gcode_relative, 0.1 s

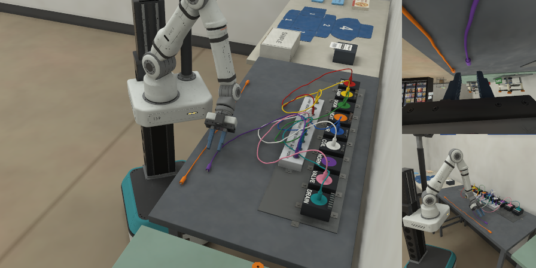R 504 112 58, 67 -46 -58, 56 83 -1, 29. Base. Camera 1651 -252 994, -78 21 -59, 26 96 0

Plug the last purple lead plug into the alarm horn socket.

G91 G1 X-0.7 Y0.0 Z-0.8
